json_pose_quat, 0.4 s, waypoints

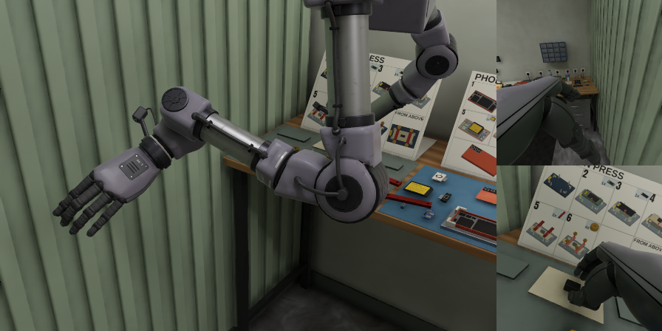R 165 -550 900, 26 -23 -94, -34 -93 14, 30, tips 15 24 125, 23 70 125, 5 69 125, -11 40 67, -27 38 60. L 413 364 1132, 59 17 -79, -6 -96 -26, 96, tips 15 12 123, 26 -105 124, 5 -106 125, -16 -106 122, -40 -102 103. Base. Camera -144 999 1630, 33 -82 -47, -93 -37 -1
{"right": {"position": [0.165, -0.550, 0.900], "rotation": [0.095, 0.971, -0.162, 0.150], "gripper": 0.030, "thumb": [0.015, 0.024, 0.125], "index": [0.023, 0.070, 0.125], "middle": [0.005, 0.069, 0.125], "ring": [-0.011, 0.040, 0.067], "little": [-0.027, 0.038, 0.060]}, "left": {"position": [0.413, 0.364, 1.132], "rotation": [0.114, -0.942, 0.067, -0.307], "gripper": 0.096, "thumb": [0.015, 0.012, 0.123], "index": [0.026, -0.105, 0.124], "middle": [0.005, -0.106, 0.125], "ring": [-0.016, -0.106, 0.122], "little": [-0.040, -0.102, 0.103]}, "base": [0.000, 0.000, 0.000]}

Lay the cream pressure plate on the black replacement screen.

{"right": {"position": [0.169, -0.553, 0.887], "rotation": [0.094, 0.970, -0.162, 0.152], "thumb": [0.015, 0.024, 0.124], "index": [0.022, 0.070, 0.125]}, "left": {"position": [0.413, 0.365, 1.132], "rotation": [0.115, -0.942, 0.067, -0.307]}}
